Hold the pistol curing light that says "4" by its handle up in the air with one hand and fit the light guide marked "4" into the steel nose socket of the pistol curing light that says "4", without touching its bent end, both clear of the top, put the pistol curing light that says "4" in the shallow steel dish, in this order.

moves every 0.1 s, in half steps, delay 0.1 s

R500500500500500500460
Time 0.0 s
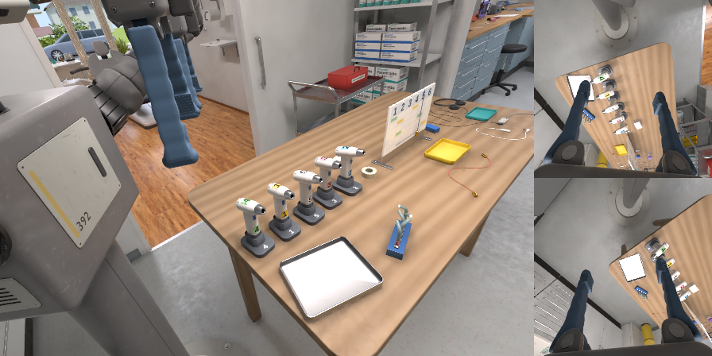C534 R472532327500600500480500598124e471492248 L456540394500600500479500598124e441503471

R505514507504504506500 L503500504495498506500
R514534520505512516500 L505498512488494514500
R528564538511520532500 L511498514478488527500
R538588554516530544500 L515500514467480535500
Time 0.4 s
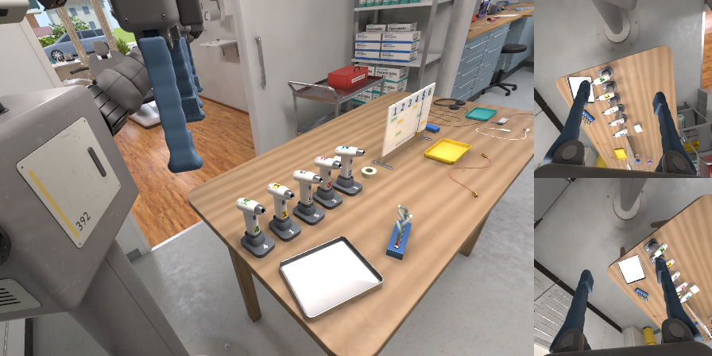C534 R473535329495600503484497599115e472494248 L457539395495600496478503597124e441505472

R545606562521536553500 L522504506459472538500
R551614568524540556500 L525508499456468536500
R551616569525540559500 L526512493456464534500
R548616570525540559500 L526514488456462534500
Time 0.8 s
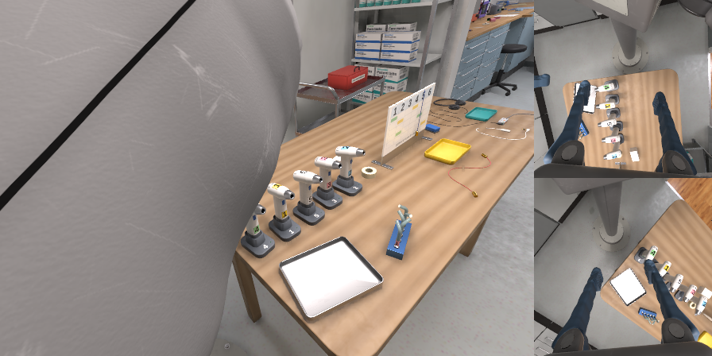C534 R481552340467593518507484598084e484513250 L460540396477593471460519590124e439516479

R539614566524538561500 L528514485457460532500
R526614560523536562500 L528514480455458532500
R514614554523532562500 L528514478456456530500
R505614549523530562500 L529516477456456530500
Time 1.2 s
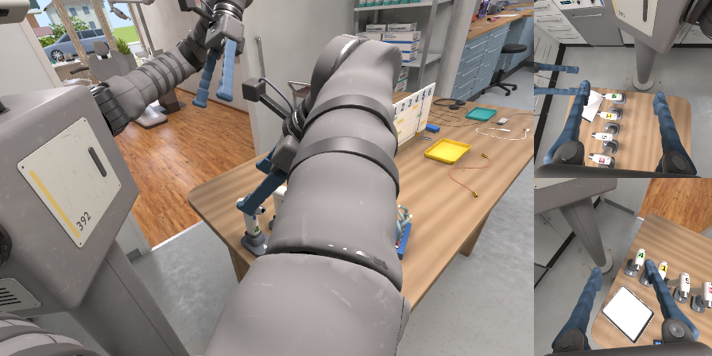C534 R487572351442572539535480591084e490539252 L465542393471576443436529571124e435529485

R499612547522530564500 L532516476457456528500
R498612546522530564500 L533518474457456528500
R498610546522530564500 L531518473458454526500
R499610544523530562500 L530518475461456525500
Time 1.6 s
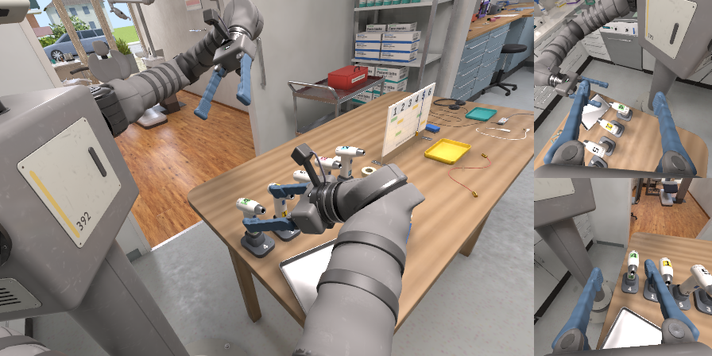C534 R487591359429541557557486581084e488565253 L470545389478555419416531544124e426539490

R499596538518526554500 L526514479467462522500
R499574529515520543500 L520510486474470516500
R500544518509512527500 L513506491484480510500
R500522509 L506504496491490505500
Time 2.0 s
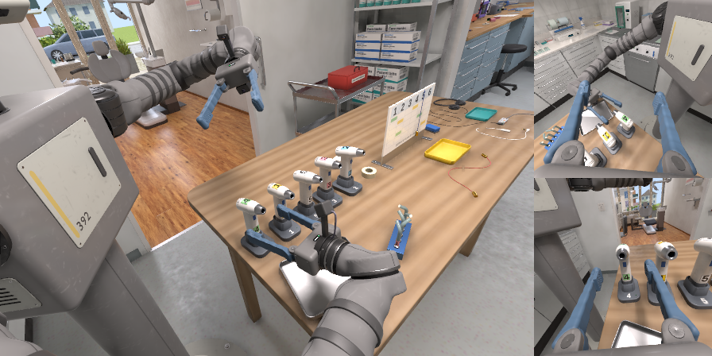C534 R487607365429512570570498571084e480586256 L475548386491536407405526520124e416545493

hold
hold
hold
R488502510498502499466
R478504523
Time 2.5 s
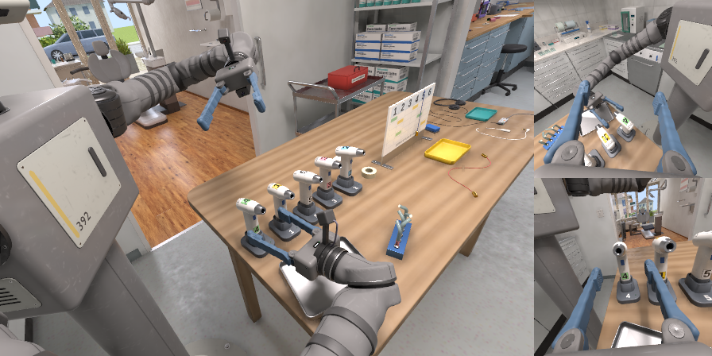C534 R487608366430508571571500570084e479589257 L475548385493534406405525516124e414545494

R463506535500504500500
R459506542
R459504542
R464504538500502500500
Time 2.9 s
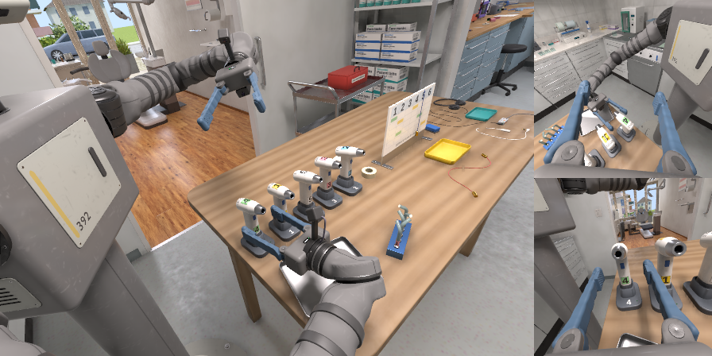C534 R482609371431509572572500569068e477592258 L475548385493534406405525516124e414545494

R472504531
R480502522
R489502513
hold
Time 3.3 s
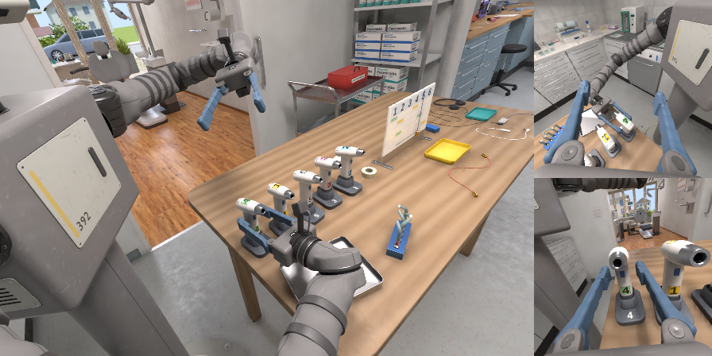C534 R477610376432509573573500568050e476594259 L475548385493534406405525516124e414545494

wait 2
R500500500500500500460
R500500500500500500460
R500500500500500500460
hold
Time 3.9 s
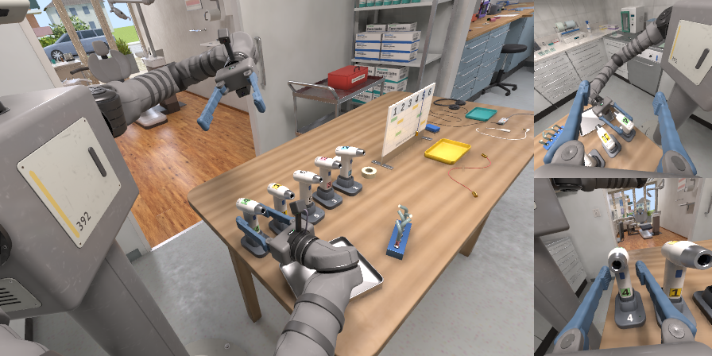C534 R476610377432509573573500568050e476595260 L475548385493534406405526516124e414545494

R500500500500500500460
R501500498500500500473
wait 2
R500500500
hold
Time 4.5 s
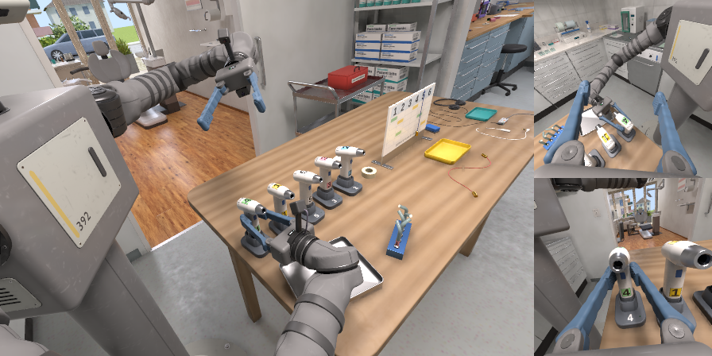C534 R476610377432509573573500568026e476595260 L475548385493534406405525516124e414545494

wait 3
R500484500 L515506496497492501460
R500466500 L534516494495482502460
R503442499 L556526490489472504460
R510430494500504500500e512470479 L571534486487464505500e490506502
R533430478500514500500 L579536481484458505500
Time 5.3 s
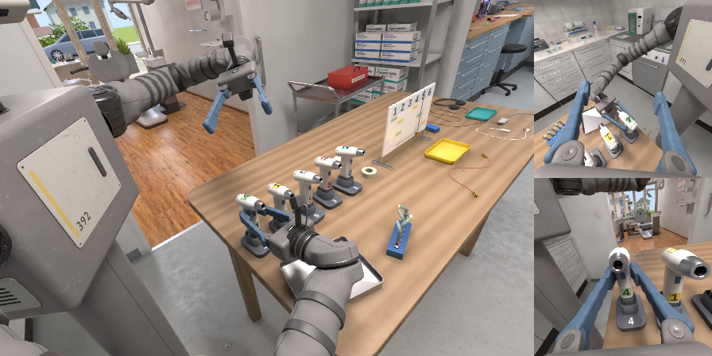C534 R476605377432509573573500568026e477593259 L480550385500531405404525508124e413546494

R561440458500524500500 L581538480484454505464
R591456438499536502500 L580538477484452505500
R610468425500542504500 L579540474484452505500
R620474419500546504500 L576540473484454505500
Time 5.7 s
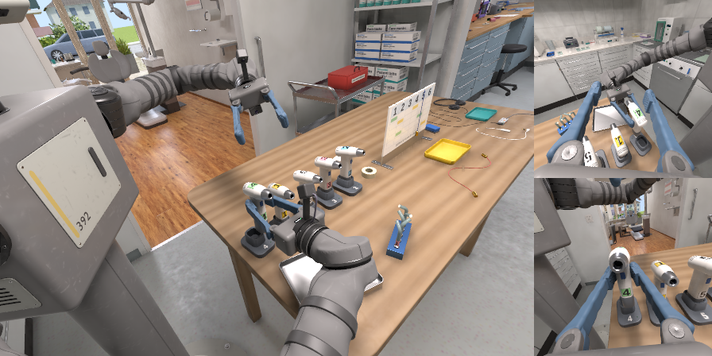C534 R485595371441509580581500559026e477588250 L493556381523523405404521482083e413548494

R620476419501548503500 L572538471486456506500
R606478430499544502500 L563534475487460505500
R588480443499538502500 L552526476489466504500
R574482454499532502500 L542522478490472502500
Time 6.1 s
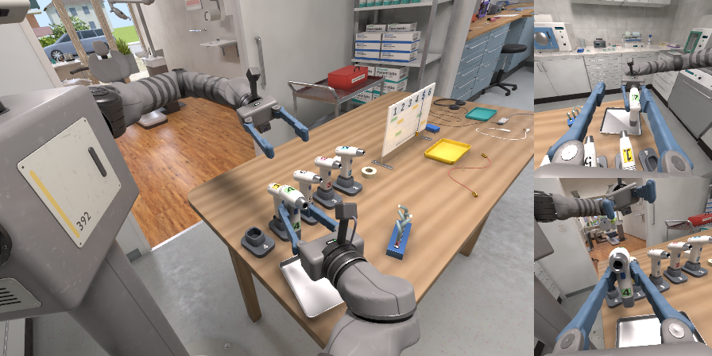C534 R505591358464509593593502536026e470586237 L506563376545516412411515457070e417551492

R570478466499534502500 L541520476489472504500
R577466480499544502500 L547526472487468503500e574424472
R580454495496556503500e480474459 L556532472487462505500e591438460
R585444508496568503500e487460458 L562542470488456505500e604470447
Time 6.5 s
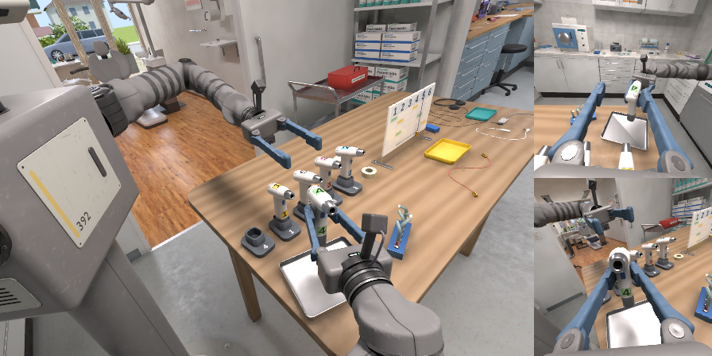C534 R518587351484509598599504516026e467584231 L513567371559511420419510442070e427542490

R579440516498568504500e499442462 L558542468488458505500e605492440
R558450513499554502500e506442474 L543534472493468505500e583504449
R538462510502536501500e511448483 L527522482494478504500
R523476507500524500500 L517512488496484503500
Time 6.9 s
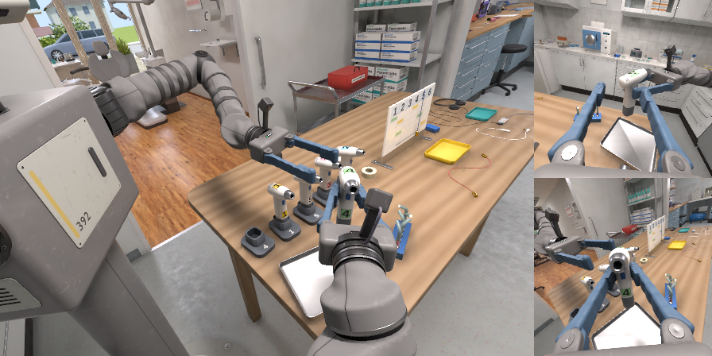C534 R531578353521511597598505479026e466576225 L523573366575507434434503425070e443539481

R519482507500518500500 L512510488497488501500
R519484507499518502500 L512510488497490501500
R517484506500516500500 L512510488497490501500
R514482512500516500500 L512508490496490503500
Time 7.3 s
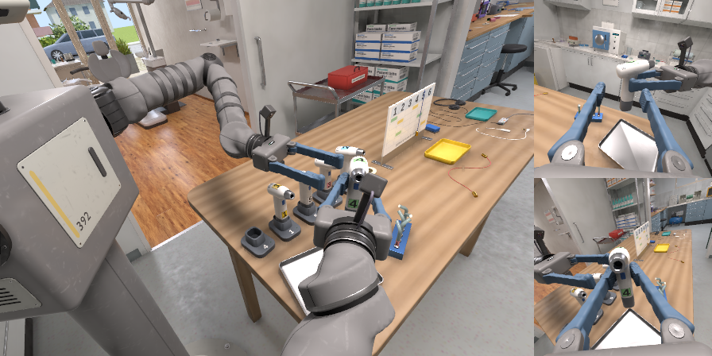C534 R535575354533511594594506466026e468567223 L526575364580507440440501420070e449541477

R516482508500516500500 L512510490496490503500
R522480506499520502500e537332525 L515510487495488502500
R530480499497524501500e531334537 L516512486496488500500
R529484496497520501500 L512510486497490501500
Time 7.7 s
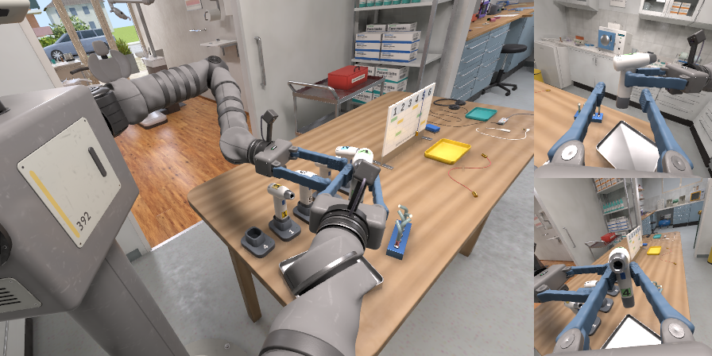C534 R538571356542510590590506457026e474548225 L528576362583507445445498416070e453543474

R519492494496514500500
R509498495497506501500
hold
hold
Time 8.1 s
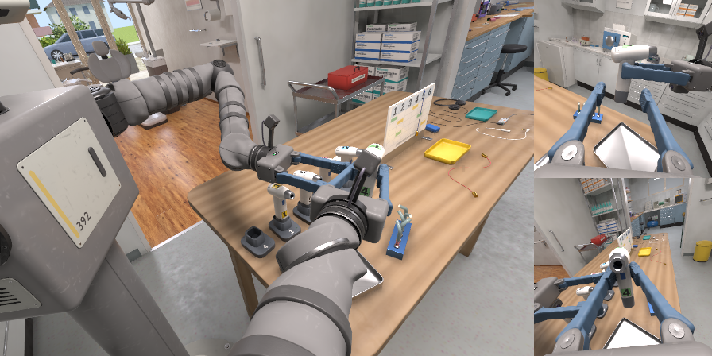C534 R541570356550512586586506449026e476532229 L529578361586506449449497414070e456545471

hold
L512498493500498500490
L525498486
L538498476
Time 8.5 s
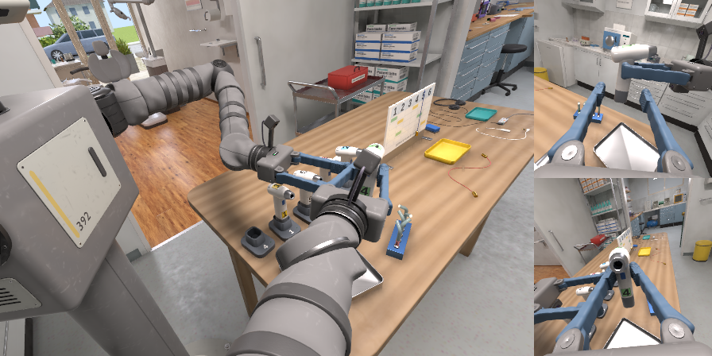C534 R541570356550512586586506449026e476532229 L530578361586506449449497414070e457545470

L545500473
L547500472
L544502475e530494466
L534502481
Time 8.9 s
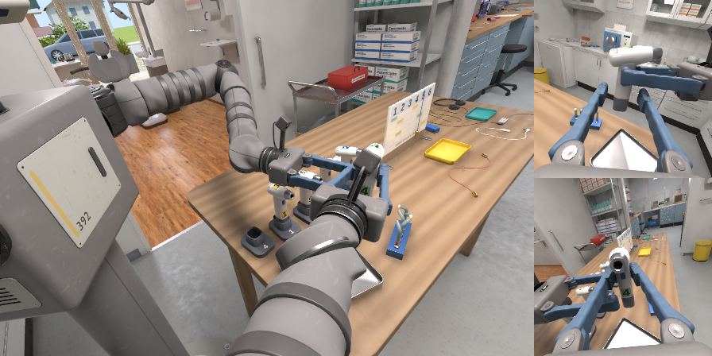C534 R541570356550512586586506449026e476532229 L537577356586506450450497414060e462545465

L524502487
L514502494
hold
hold
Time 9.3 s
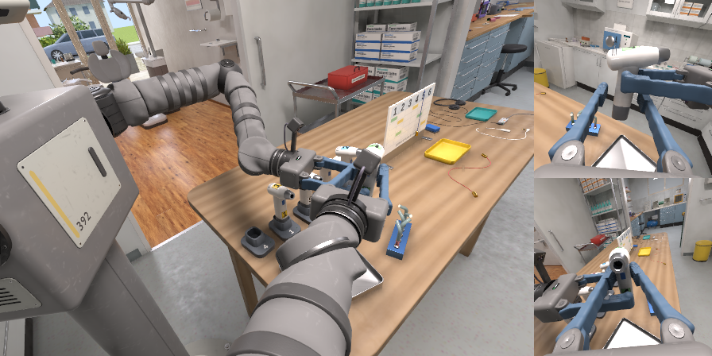C534 R541570356550512586586506449026e476532229 L542578354586506450450497414060e465544462

hold
L498500499500498500460
L498500499500498500460
L498500499500500500460
hold
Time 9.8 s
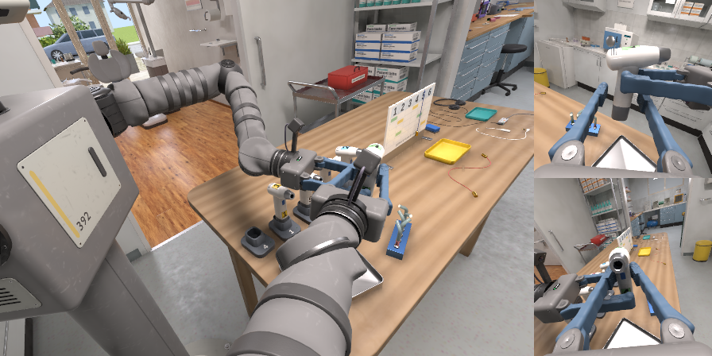C534 R541570356550512586586506449026e476532229 L542578353586506450450497413060e465544461

hold
L502500501500500500460
L502500501500500500490
L502500501500500500490
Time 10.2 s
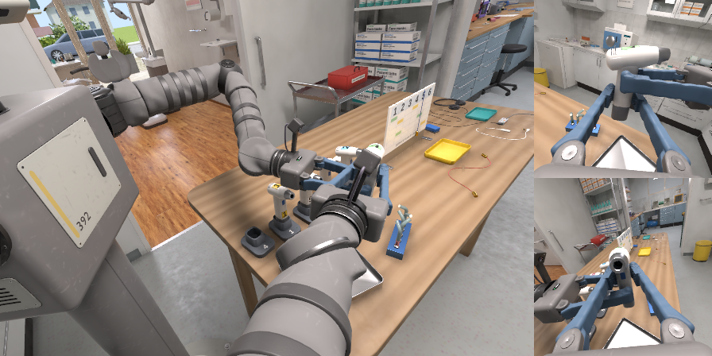C534 R541570356550512586586506449026e476532229 L542578353586506450450497413032e465544461

L500500500500500500490
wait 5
R500500500500500500524
hold
hold
hold
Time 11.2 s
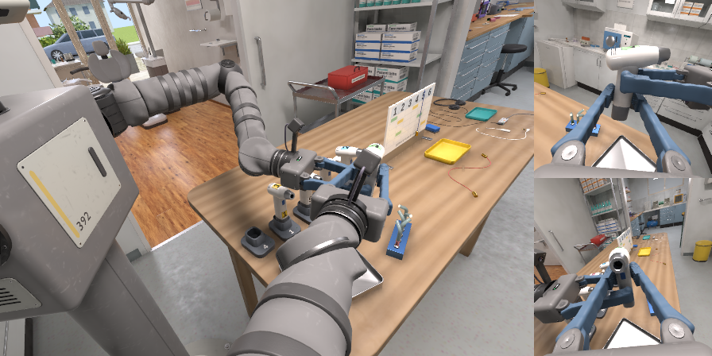C534 R541569356550512586586506449031e476532229 L542578353586506450450497413032e465544461

R498500499
hold
R495498493 L500498500
R489494481
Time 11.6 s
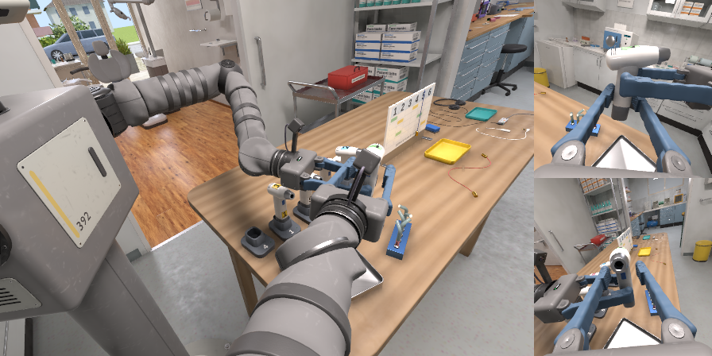C534 R541569356550512586586506449050e476532229 L542578353586507450450497413032e465544461

R478490463
R467488441
R467498430
R477518429
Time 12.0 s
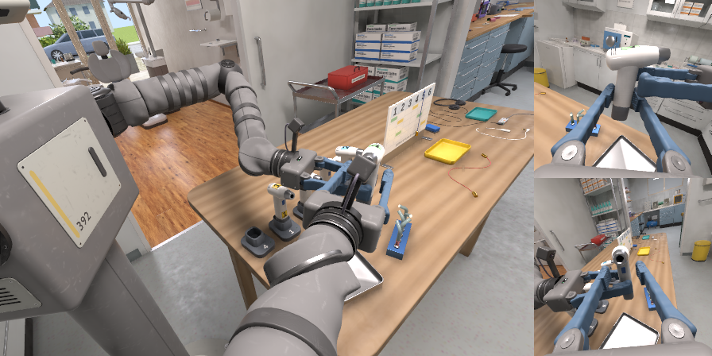C534 R537568349550512586586506449050e472532224 L542578353586506450450497414032e465544461

R497550438499500497510
R518584451499502497500e474592472
R536610464500502496530e492600494
R548620479500504496500e511592514
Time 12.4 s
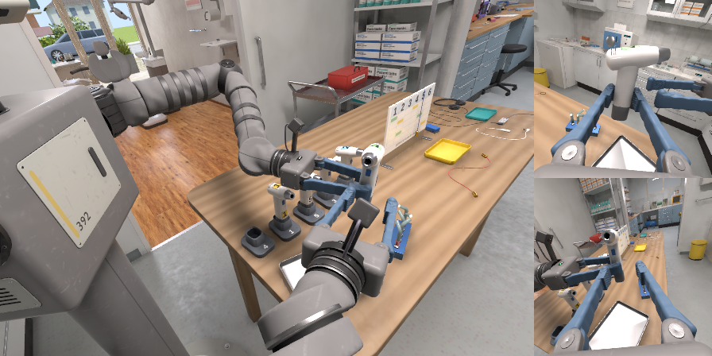C534 R537577339551512585585505448050e464542215 L542578353586507450450497413032e465544461

R555612505500502496540
R563594535500502496538
R570576566500502496500
R578562590
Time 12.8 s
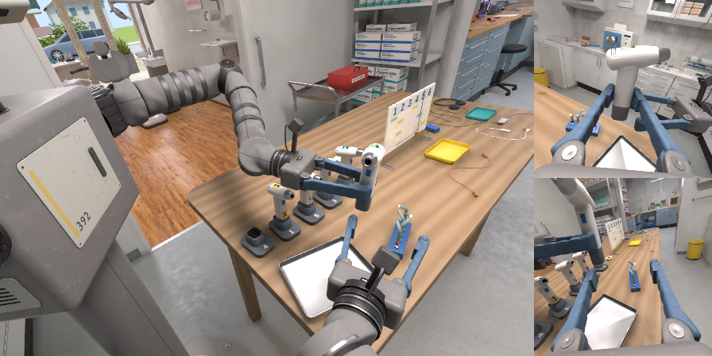C534 R547595340552511585585503448104e468555219 L542578353586507450450497413032e465544461

R581552602499504497500
R585548609499504497500
R582546605499504497500e563534627
R578544601499504497500
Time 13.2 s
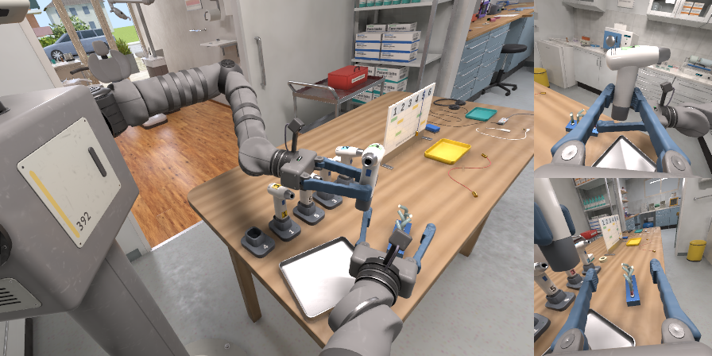C534 R560605357553510584585502447104e480564237 L542578353586507450450497413032e465544461

R565534585
R550526562
R532514536
R516506517
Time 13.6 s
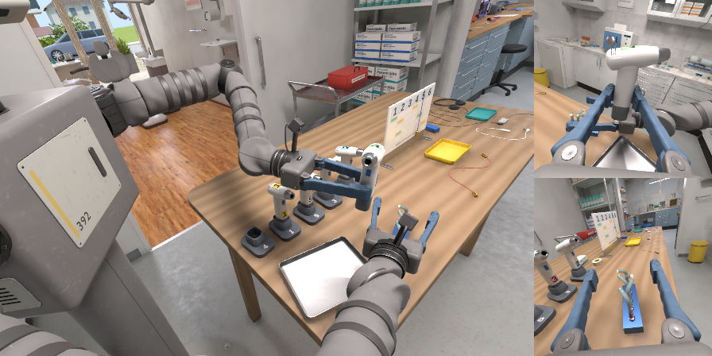C534 R570611371554509584584501446104e488568257 L542578353586507450450497413032e465544461

R506500505498502499500
hold
hold
hold
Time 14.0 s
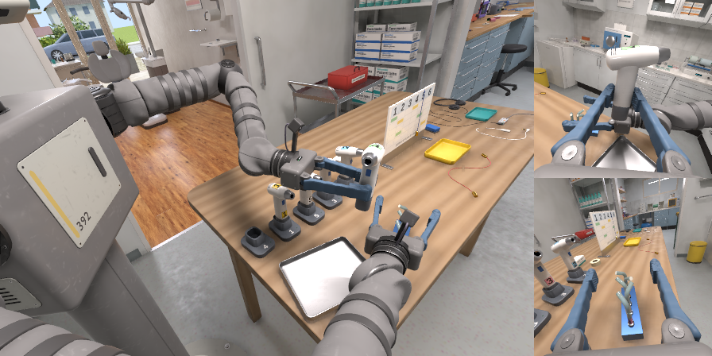C534 R572611373554510583584500445104e489568260 L542578353586506450450497413032e465544461

R505512507500502500486
R509524513500502500470
R513540520500502500500
R514548520500504500460
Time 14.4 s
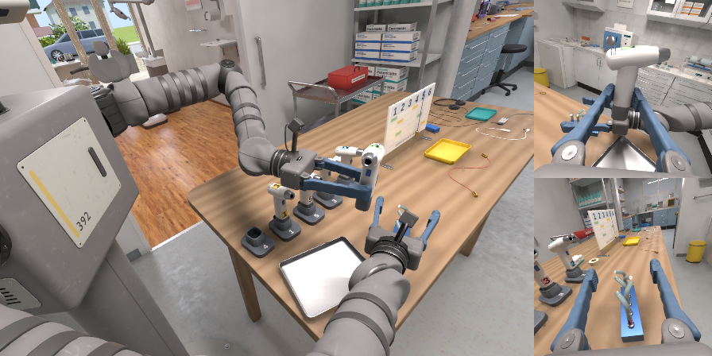C534 R573613374555510583583500445099e489569261 L542578353586507450450497413032e465544461

R514552518500504500472
R511546514
R507536508
R504522506
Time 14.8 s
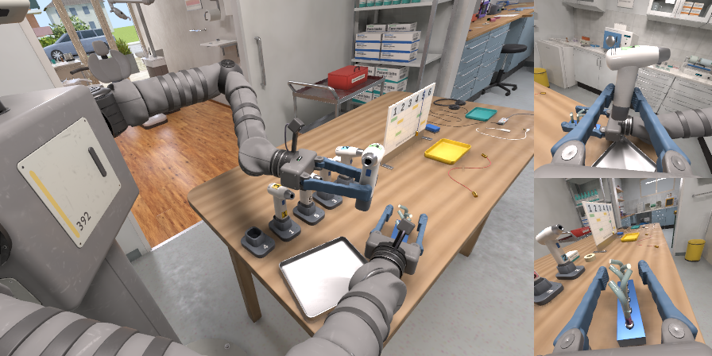C534 R575622377556510582583500443060e489574268 L542578353586507450450497413032e465544461

R503512504
hold
hold
hold
